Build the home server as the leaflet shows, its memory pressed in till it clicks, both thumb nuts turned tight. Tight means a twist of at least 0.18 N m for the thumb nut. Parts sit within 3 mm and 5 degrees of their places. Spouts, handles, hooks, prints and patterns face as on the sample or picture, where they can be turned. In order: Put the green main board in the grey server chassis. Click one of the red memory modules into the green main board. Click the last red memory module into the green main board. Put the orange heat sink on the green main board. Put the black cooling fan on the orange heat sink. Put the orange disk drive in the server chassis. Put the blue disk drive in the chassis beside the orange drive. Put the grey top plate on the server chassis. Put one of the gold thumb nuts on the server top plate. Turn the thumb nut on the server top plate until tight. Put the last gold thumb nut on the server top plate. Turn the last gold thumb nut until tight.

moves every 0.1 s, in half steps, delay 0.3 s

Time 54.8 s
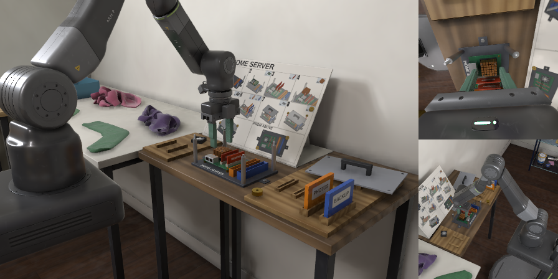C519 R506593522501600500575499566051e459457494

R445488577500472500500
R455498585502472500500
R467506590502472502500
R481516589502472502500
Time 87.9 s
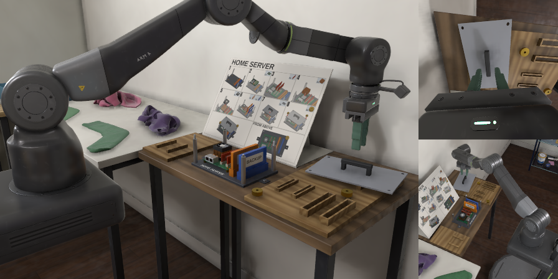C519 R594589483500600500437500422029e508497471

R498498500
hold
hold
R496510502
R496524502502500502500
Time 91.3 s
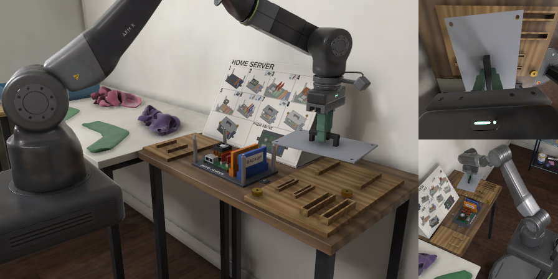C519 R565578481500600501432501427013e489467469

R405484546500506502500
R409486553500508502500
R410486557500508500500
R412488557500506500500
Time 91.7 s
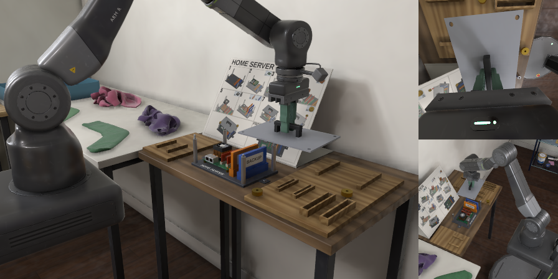C519 R544574489500600501429501430013e475456472

R417494555500504500500
R423500553500504500500
R439510542
R456520527
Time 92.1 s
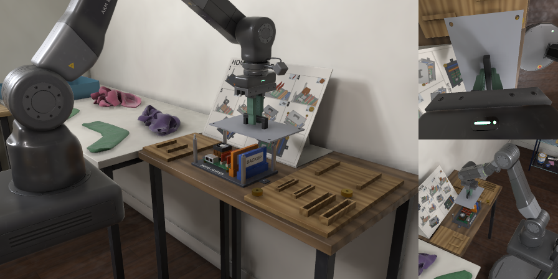C519 R525573502500600501425500434013e463450476

R477528515
R490528505
R496516500
hold
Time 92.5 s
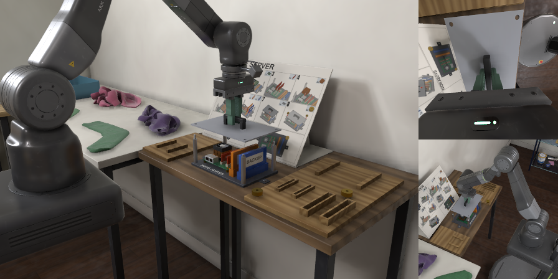C519 R515577509500600500424500435013e460450481

hold
hold
R500496500
hold
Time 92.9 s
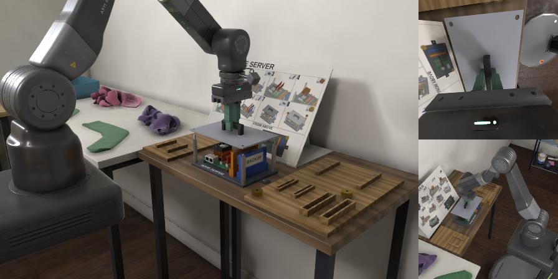C519 R515580509500600501424500435013e461451482

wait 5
R500504498
R500510496
R500510496
R498504498
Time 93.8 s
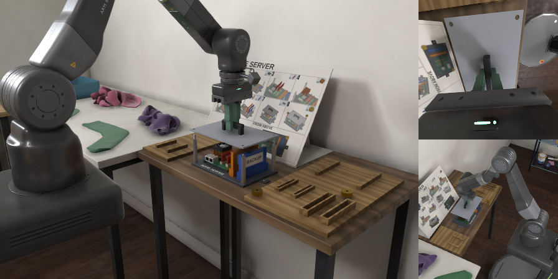C519 R515580509500600501424500435013e461451482

R498504498
R498506498
R498506500
R498506500
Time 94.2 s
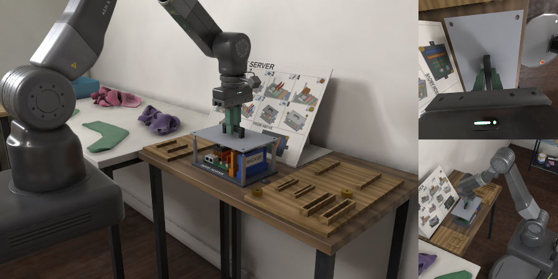C519 R516583509500600501424500435013e462452483

R498504498
R498504498
R498506500
R498506500
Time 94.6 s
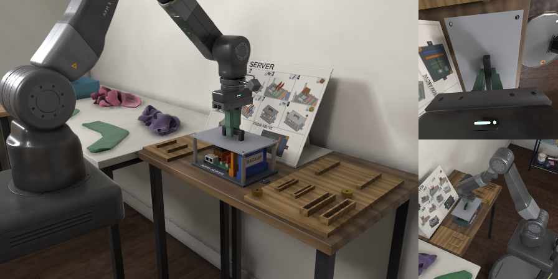C519 R515585509500600501424500435013e463453484

hold
R500498498500500500500
hold
hold
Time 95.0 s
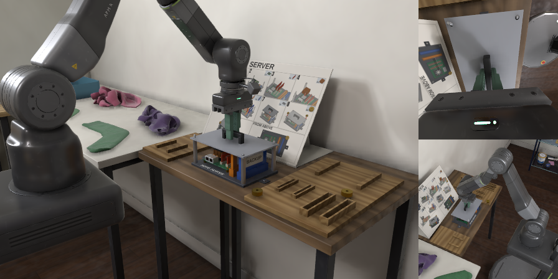C519 R515586509500600501424500435013e464454485

R498500498500500500511
hold
hold
hold
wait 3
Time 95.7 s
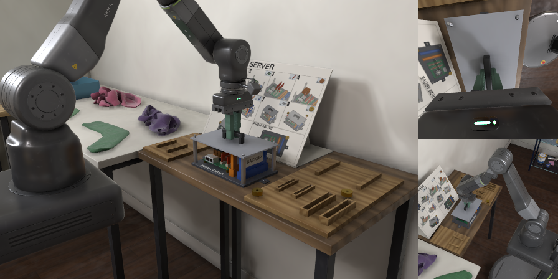C519 R515586509500600501424500435023e464454485

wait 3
R500500498
hold
hold
R500498500
hold
R498496498
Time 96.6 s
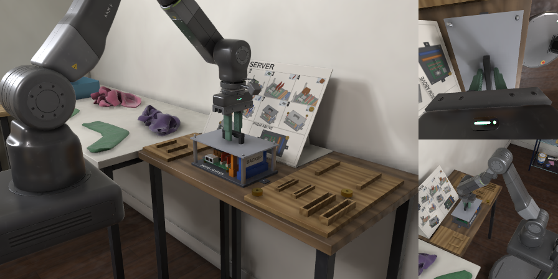C519 R516587508500600501424500435024e465454485

R498476498
R498456496
R501452486500494500500
R506460472500486500511
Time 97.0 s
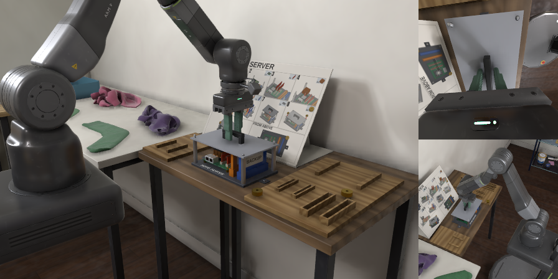C519 R516585509500600501424500435024e464453484

R511472453500470500500
R514484435500452500500
R517494421500434500500
R519502417500424500500
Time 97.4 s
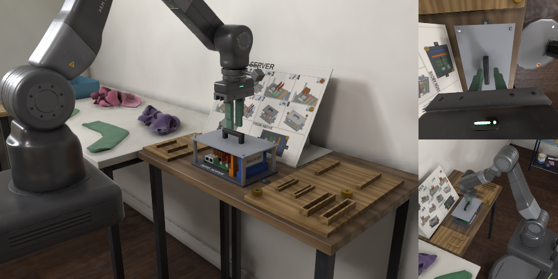C519 R517576503500600501433500426034e460449477

R519508415500420500500
R519514417500420498500
R517520419500420498500
R515526421498420498500
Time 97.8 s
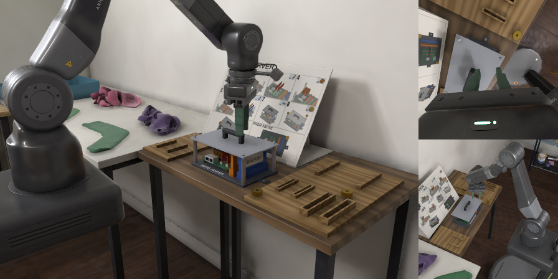C519 R521577485499600501481501402035e464447469

R516538427498420498500
R514550437500422500500
R509562454500436500500
R504568470498454498500
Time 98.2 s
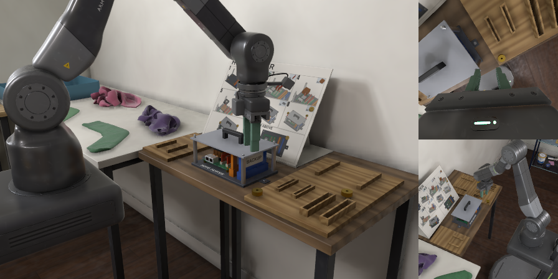C519 R526583468500600501540501408035e471450463

R501558486498474498500
R498540496500490500500
R498520498
R498506500
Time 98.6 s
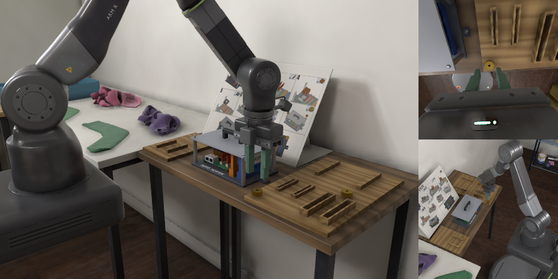C519 R527597461500600500570500428035e481458463

R498500500
hold
hold
R498508500
R498516500500498498500
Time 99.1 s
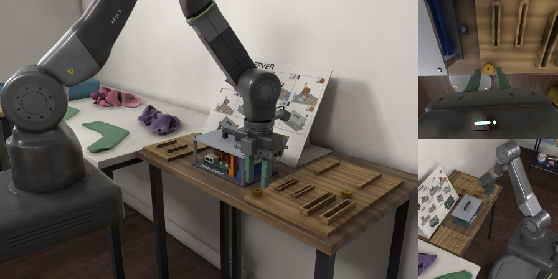C519 R527600461499600500570501429035e484459463

R498520502
R496522502498500500494
R498518500
R498512500
hold
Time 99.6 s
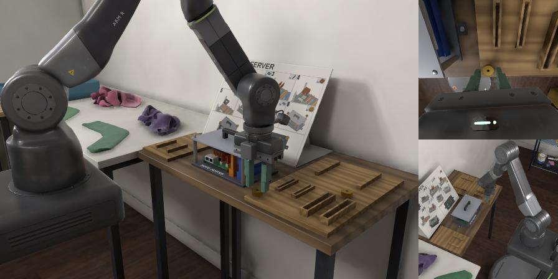C519 R527603461500600500571500430035e486462464

hold
R498500500500500498494
hold
R498500500500500500494
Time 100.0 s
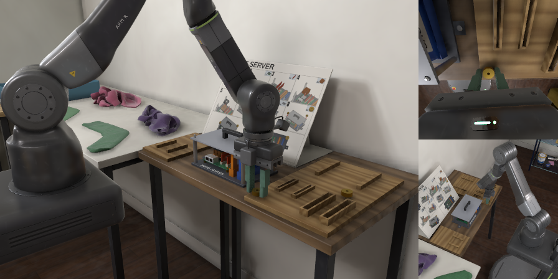C519 R527606461500600500571500429029e487464465

hold
hold
hold
R498482500
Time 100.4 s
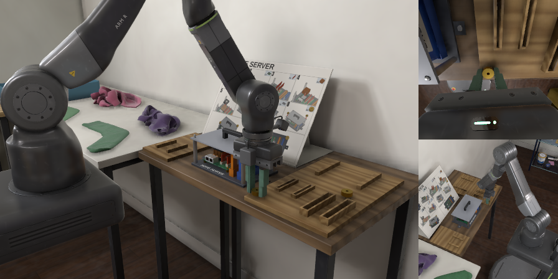C519 R527606461500600500571500429025e487464465

R500462502500496500500
R502444508500478500500
R505438516500458500500
R509446525500440500500
R508460529500428500500
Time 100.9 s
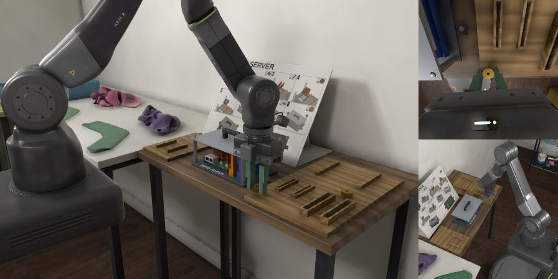C519 R527601461500600500573500432025e483459464

R510470531500424500500
R510474531500424500500
R512478533500422500500
R512480535500422500500
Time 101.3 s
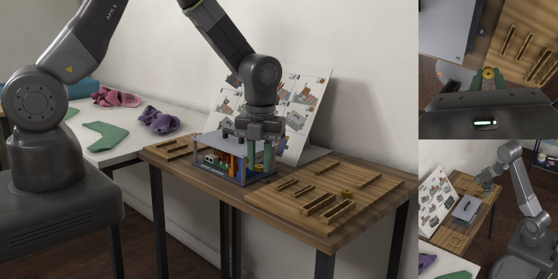C519 R529590467500600500596500473025e477455465

R512482535500422500500
R514484535502422500500
R514486537502424500500
R512486537500424500500
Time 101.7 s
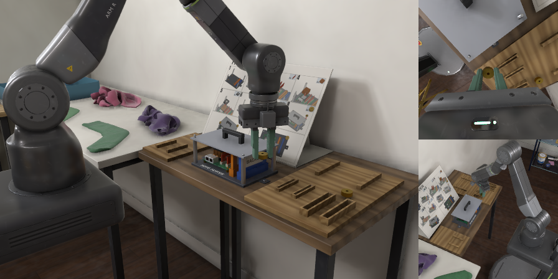C519 R532586474500600499595500531025e475454467

R512486537500422498500
R512486537500422500500
R514488535500422500500
R514488537500422500500
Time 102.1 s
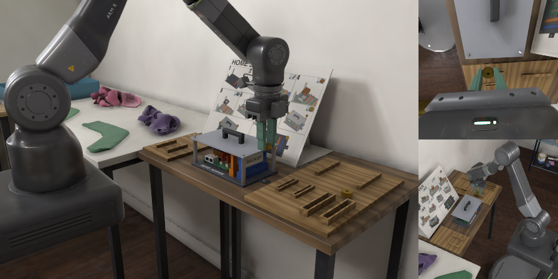C519 R536583482500600500562500578025e475455471

R514486541500422500500
R516486541502426500500
R516492541502442500500
R514500537500462500500
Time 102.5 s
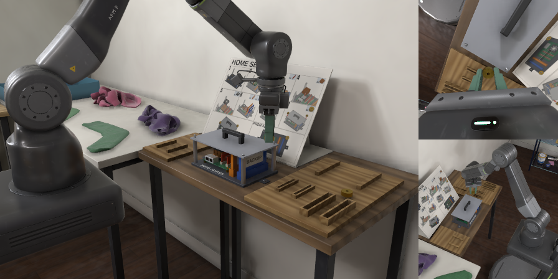C519 R539580490500600500508500600025e475457474

R509512525500480498500
R501520510
R500516502500498500500
hold
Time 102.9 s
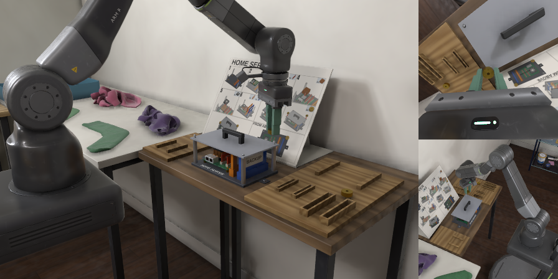C519 R542580499500600500470500595025e477460478

hold
hold
hold
R498498500
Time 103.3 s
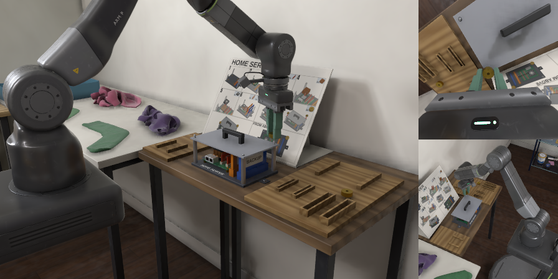C519 R543583500500600500468500595025e478461479

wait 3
R500502498
R502504498502500498500
R502506498
R498506500500500500500
R498508500
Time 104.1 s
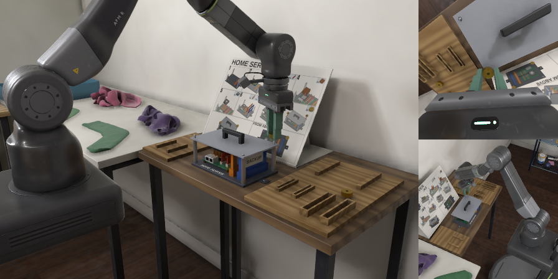C519 R543583500500600500468500595025e478461479

R498510500
R498510500
R498508500
hold
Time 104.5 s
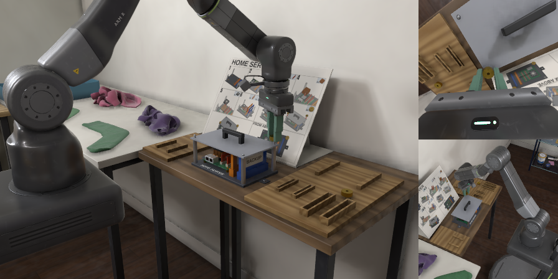C519 R543585499500600500468500595025e479462480

hold
R498504500500546500500
R498504500500592500500
R498504500500608500500
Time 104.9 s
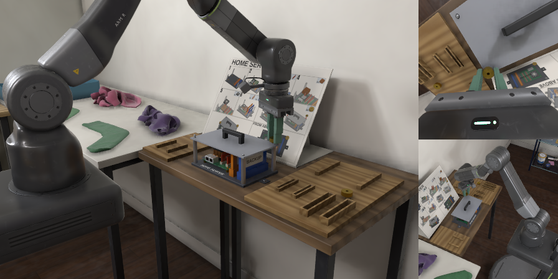C519 R543586499500600500468500595025e480463480

R498504500500610500500
R498504500502612500500
R498504500502612500500
R498504500500612500500
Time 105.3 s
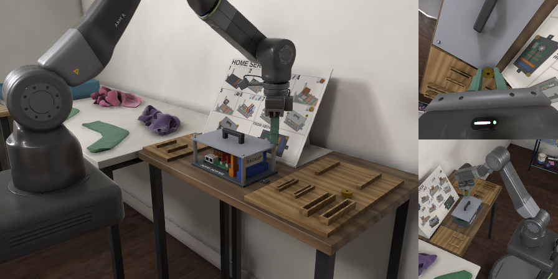C519 R543586499500600500540500592025e480463480

R498504500502612500500
R498504500502612500500
R498504500502614500500
R498504500502614500500
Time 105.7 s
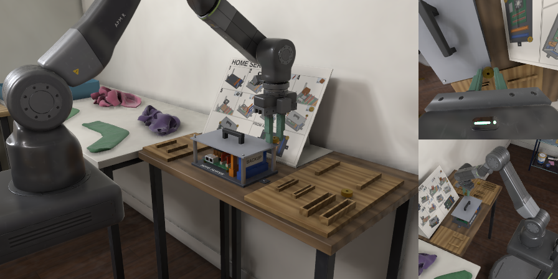C519 R543586499500600500595500531025e480463480

R498504500502612500500
R498504500502612500500
R500504500502612500500
R500504500502612500500
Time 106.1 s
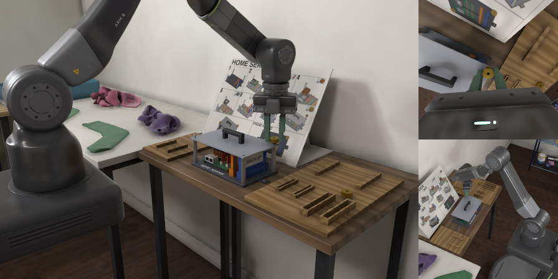C519 R543586499500600500587500450025e479463480

R500504500502612500500
R500504500502612500500
R500502500502612500500
R500502500502612500500
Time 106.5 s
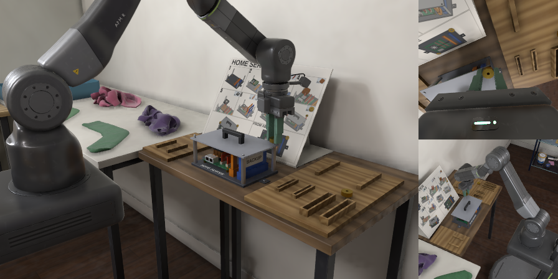C519 R543586499500600500521500402025e480463480

R500502500502612500500
R500502500502612498500
R500502500502612498500
R500502500502612498500
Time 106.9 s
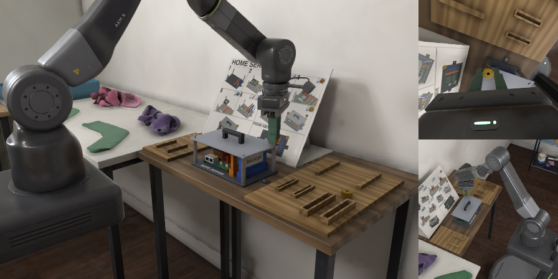C519 R543586499500600500442500419025e480463480

R500502500502612498500
R500502498502612498500
R498502498502612498500
R498502498500612498500
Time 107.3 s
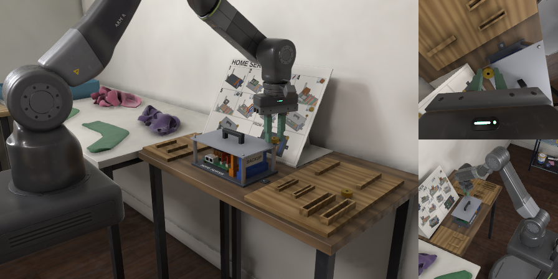C519 R543586500500600500401500489025e480463480

R498502500500604500500
R498502500500566500500
hold
hold
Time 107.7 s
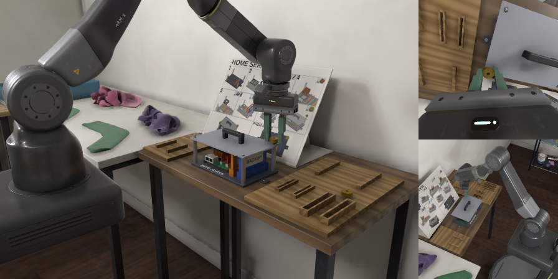C519 R543586500500600500423500564025e480463480

hold
R498502500500502500510
R498502500500502500508
hold
hold
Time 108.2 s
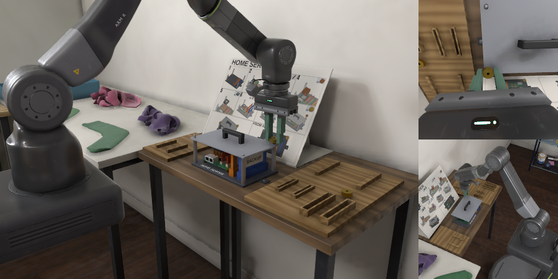C519 R543586500500600500430500572025e480463480

hold
R498498498
R498498498500478498500
R498498500500438498500
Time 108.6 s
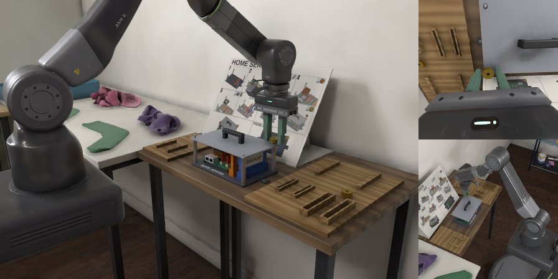C519 R543587500500600500431500572033e480463480

R498498500500408500500
R498498500500396500500
R498498498500390500500
R498498498500388500500
